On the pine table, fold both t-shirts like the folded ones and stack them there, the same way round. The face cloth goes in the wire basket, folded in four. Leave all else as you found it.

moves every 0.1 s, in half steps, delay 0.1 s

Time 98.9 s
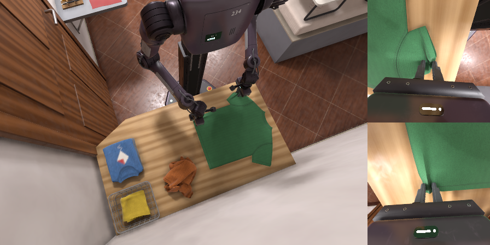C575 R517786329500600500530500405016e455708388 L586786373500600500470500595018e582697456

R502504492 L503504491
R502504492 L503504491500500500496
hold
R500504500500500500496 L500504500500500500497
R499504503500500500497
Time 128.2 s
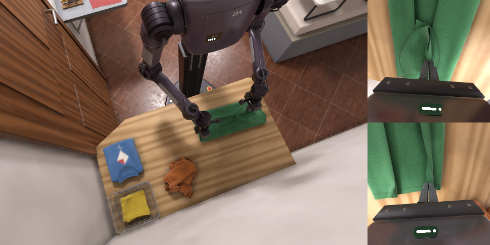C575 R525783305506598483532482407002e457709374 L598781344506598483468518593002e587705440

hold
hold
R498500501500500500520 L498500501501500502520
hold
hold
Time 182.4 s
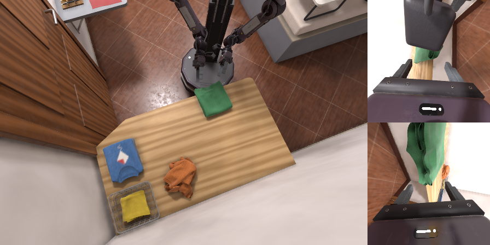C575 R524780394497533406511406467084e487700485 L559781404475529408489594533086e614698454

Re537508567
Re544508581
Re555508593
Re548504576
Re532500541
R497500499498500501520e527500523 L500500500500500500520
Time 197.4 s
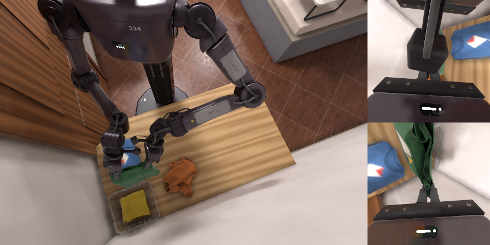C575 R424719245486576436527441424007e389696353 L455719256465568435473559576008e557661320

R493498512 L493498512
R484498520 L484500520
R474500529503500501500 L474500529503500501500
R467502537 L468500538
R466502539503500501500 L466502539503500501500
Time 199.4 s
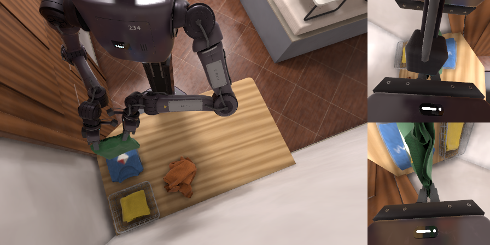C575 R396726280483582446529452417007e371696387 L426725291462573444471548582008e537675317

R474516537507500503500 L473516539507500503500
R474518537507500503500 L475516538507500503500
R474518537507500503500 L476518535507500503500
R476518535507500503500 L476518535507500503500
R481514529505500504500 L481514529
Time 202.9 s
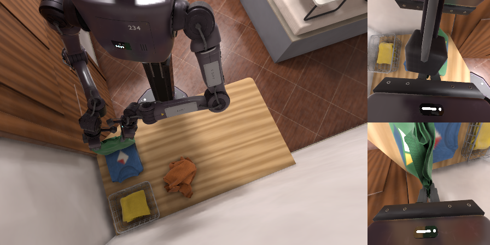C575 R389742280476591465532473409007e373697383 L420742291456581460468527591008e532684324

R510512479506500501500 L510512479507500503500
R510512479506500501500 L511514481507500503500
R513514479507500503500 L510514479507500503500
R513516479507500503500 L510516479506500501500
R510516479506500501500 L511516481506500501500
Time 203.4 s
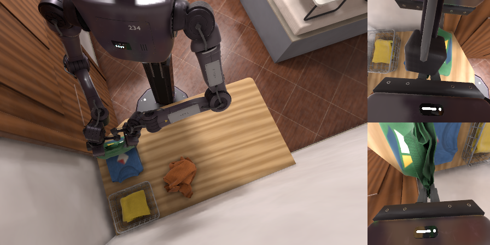C575 R392746274474592471532480408007e376698373 L423746284455582465467521592008e532684325

R511516481506500501500 L511516481507500503500
R509516482505500504500 L511516481507500503500e499494491
R509516482505498504500 L509516482507500503500
R509516482506500501500 L510518479507500503500
R509516482506500501500 L509518482507500503500
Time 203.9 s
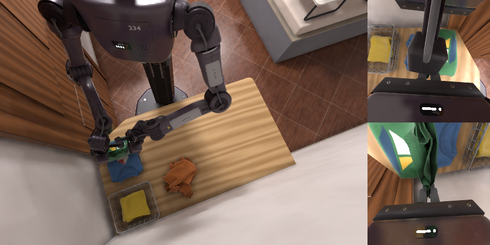C575 R395751268472593475533485407007e380698365 L426751278453583470467515593008e532683323

R509518482507500503500 L509518482506500501500
R509518482507500503500 L509518482506500501500
R508518483506500501500 L509518482507500503500
R509518482506500501500 L509520482507500503500
R508516483507500503500 L508518483507500503500
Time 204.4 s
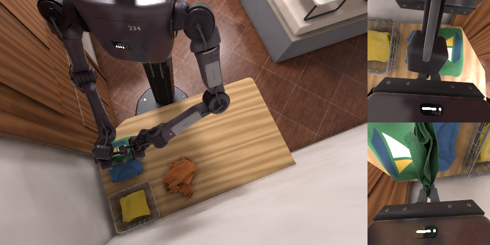C575 R397757262471594481533491406007e386697357 L428757273451584475467509594008e530683322

R507514488 L506514487
R504510492503500501500e523496480 L506510491503500501500
R502504496 L503504498
hold
hold
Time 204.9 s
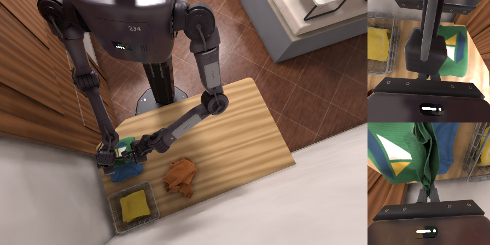C575 R399760259470594484533495406007e391696352 L429760270451584478467505594008e529683322

hold
hold
hold
R498500504 L501498502501500502500
hold
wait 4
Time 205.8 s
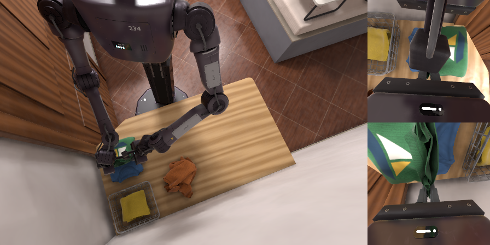C575 R398760259470594484533495406007e391696352 L429760270450584478467505594008e529683322

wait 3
R501500497501500502500 L502502499
R503506493504500502500 L503508493503500501500
R505512489 L504512488
R504514485504500502500 L506514487504500502500
R506516484504500502500 L506516487504500502500
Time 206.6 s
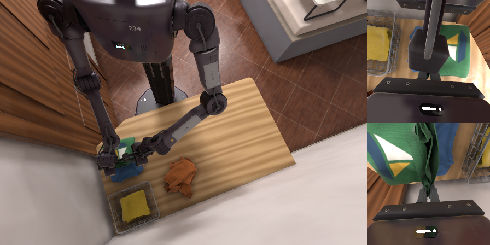C575 R399763257469594486533497406007e392695349 L430762267450584479467504594008e528683321

R507516486504500502500 L507516486506500501500
R507516488506500501500 L507516486506500501500
R504516485 L506516487504500502500
R506516487503500501500 L506518487504500502500
R505516489504500502500 L506518487504500502500
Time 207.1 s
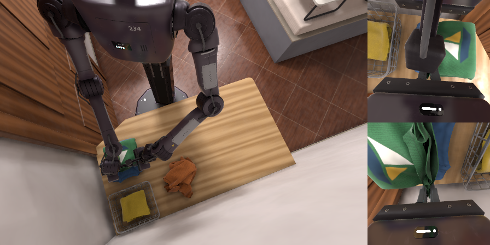C575 R401768252467594490533501406007e398691342 L432768263448584483467499594008e524683319

R505512489 L505514489
R503508493503498501500 L506508494503500501500
R503504501 L503504498
R499500503
L499498503
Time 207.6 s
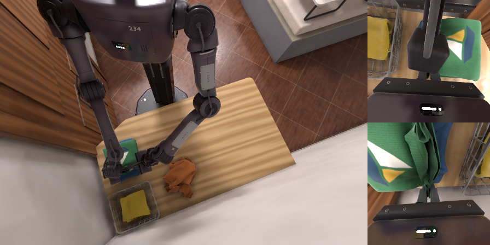C575 R402770250467594492534504406007e402687336 L433771260447584485467496594008e520682318

hold
R499500503
R501500502499500498540 L500498500500500500540
R502496496497500499540 L502496496499500498540
R502494489497500499540 L505492489497500499540
R504492485497500499540 L507492486497500499540
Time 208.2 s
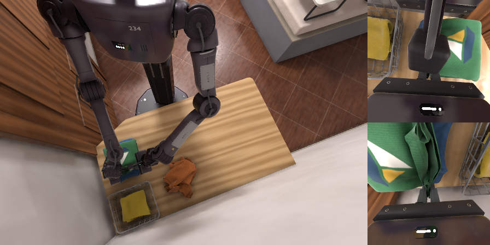C575 R402770249467594491534503406007e402687336 L433770260448584484467497594008e520682318

R507492486497502499540 L506492484499500498540
R506490487497502499540 L504490485499500498540
R504490488497500499530 L506492487497500499530
R506488487 L507492488
R505490489497500499500 L505490489
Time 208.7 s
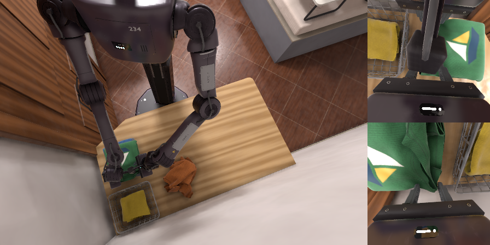C575 R404769244467594490533501406052e404684332 L434769255449584483467499594052e520681316

R503492493 L503494493
hold
L499498503
hold
hold
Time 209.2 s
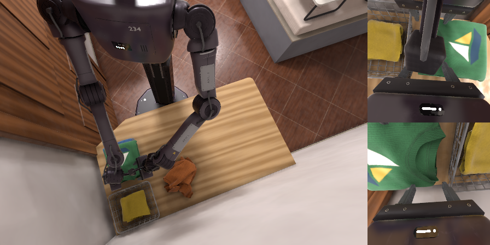C575 R405768242468594489533500406069e405682330 L435768253448584483467499594070e520680315

R499498506
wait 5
R498494504
L498498504
hold
R499498506 L499498503
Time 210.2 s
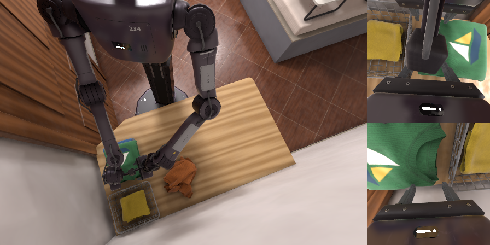C575 R404767242467594489533500406069e405682331 L435768253449584483467499594070e520680315

hold
R499496506 L501496502497500499500
R498484504496500498500 L501486502
R499470503493500497500 L501472504494500499500
R501458504489500495500 L503458505491498497500
R502452506487500494500 L506452506489498495500
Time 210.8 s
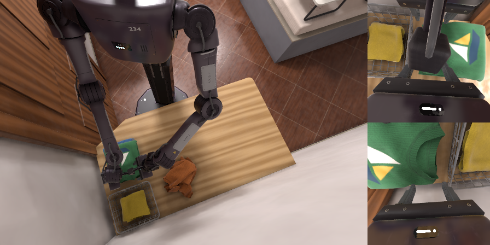C575 R404765242469594486533497406069e403685334 L435765253449584480467502594070e522680316

R502454506484500494500 L509454506492500491500e521484491
R502460506484498491500 L512460507494498484500
R499468513485498488500e495524539 L514466510496496476500
R496470519486498486500e498526547 L517470515497496471500
R496472527486498486500 L522470522497496471500
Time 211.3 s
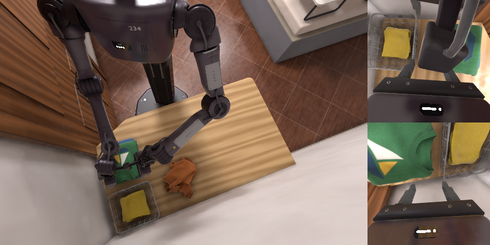C575 R405753244477593473533481408069e397693345 L438754255460588473466513593070e528677315

R492474532484498487500 L526474528499496469500
R492478539486498486500 L530478531499494469500
R492482542486498486500 L533482531499494469500
R494490535488498489500 L529490529498496475500
R494496528492498491500 L522494522498498482500
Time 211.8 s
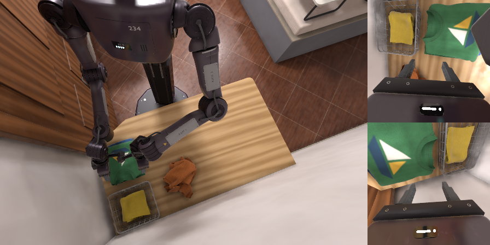C575 R403747253490591459531464412069e397700364 L446747262488595470467524591070e525675312

R497496514495500496500 L512498511501498490500
hold
R500500500 L501500502
hold
hold
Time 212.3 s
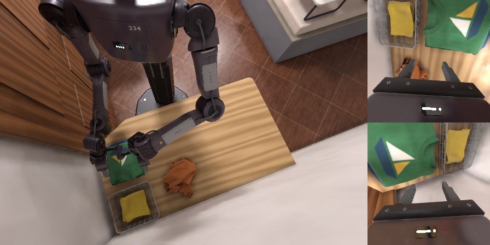C575 R402746256494589456530459414069e399701370 L449747264496595470467528590070e523676312

hold
R502498503
hold
R501500502
hold
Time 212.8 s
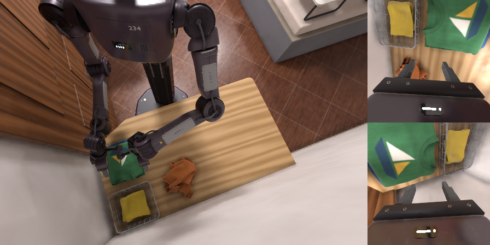C575 R403746256494589456530459414069e399701370 L449747264496595470468528590070e523676312

hold
hold
B500504504
B502514514
B504527528
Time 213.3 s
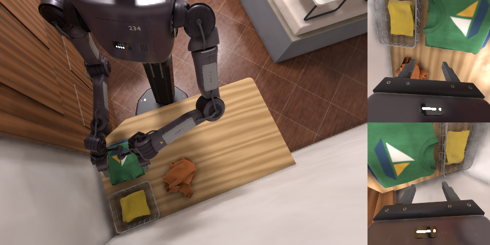C575 R404747255494589455531459414069e400701370 L450747264497595470467528590070e524676312

B504540540
B504548548
B505551550
B505548547
B504539539
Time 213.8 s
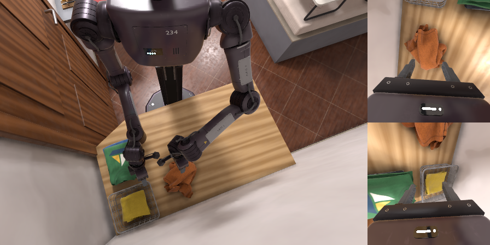C575 R453747244501589455545460420069e425701357 L497747260501595470452527583070e557676320

B503527528
B501513514
hold
hold
hold
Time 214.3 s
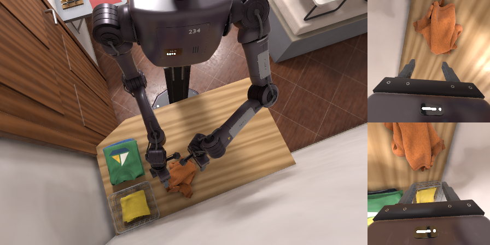C575 R471747243504589455550459424069e441701353 L514747262503595470447527580070e574676326

hold
hold
hold
hold
hold
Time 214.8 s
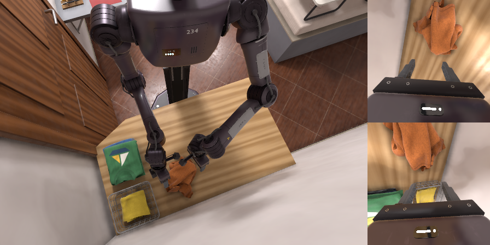C575 R472747243505589455550459424069e441701353 L515747262503595470447527580070e574676326

hold
hold
R501498502 L501502502
R501496502e500508493 L501508502e499508498
Re497518492 L501516502e499518498
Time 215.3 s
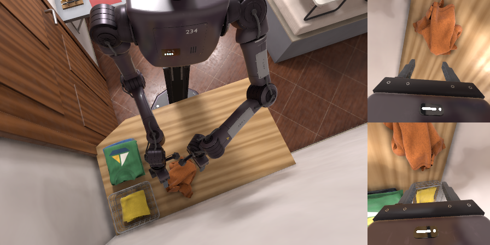C575 R472746243505589455550459424069e441701353 L514747262504595470447528580070e575676326

Re496526491 L499522503e498526497
Re495530489 L499528503e498530497
Re493534486 L499532503e499534498
Re492536484 L499534503e499536498
Re492536484 L499536503e498538497
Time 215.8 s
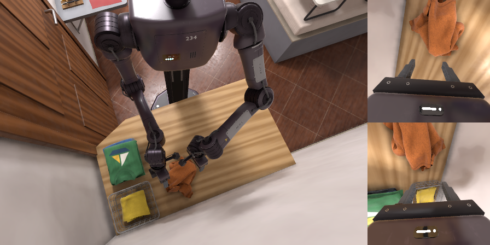C575 R472746243505589455550459424069e439708351 L514755262504595470447527580070e575683326

Re494534484 L500534500e498536497
Re494530484 L500530500e499532498
Re496524486 L499524503e499526498
R499500503e498518489 L499520503e499520498
Re502512492 L499512503e499514498
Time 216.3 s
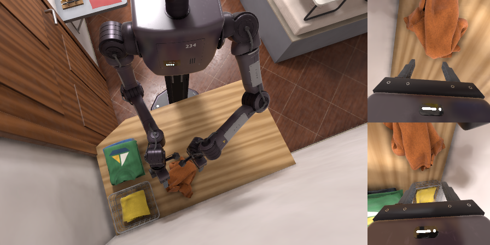C575 R472746242505589455550459424069e436717348 L514764262504595470447527580070e575693326

L499504503
hold
hold
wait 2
Re492500498
hold
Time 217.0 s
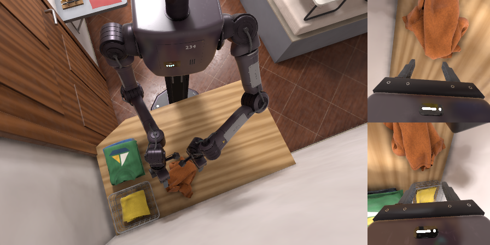C575 R472746243505589455550459424069e435719347 L514765262504595470447527580070e574694326

Re486498497
hold
Re488498493
hold
Re492498488
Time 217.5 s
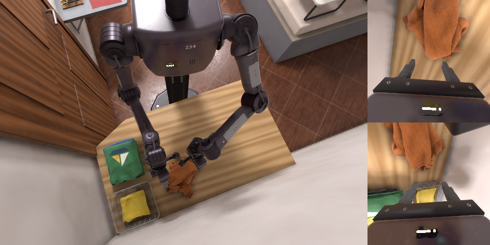C575 R472747243504589455550459424069e431719347 L514765262504595470447527580070e574694326

hold
R497498499502500499492e500496486 L501496502
R498498497505502497500 L502492503498504501500
R494500492510502493500 L503488505495508503500
R495502489515504490500 L506484508493510504500
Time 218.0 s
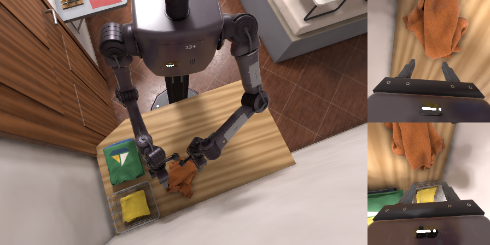C575 R471746242505590457549460423069e430718345 L514765262503595469448528581070e575694326

R497504488517506489500 L508480512494514506500
R497506488517506489492 L509478513494514506500
R495510489518504491500 L510478515494512506500
R494510487518504491492 L509476518493514504500
R495512489517506489500 L511478519493514504500
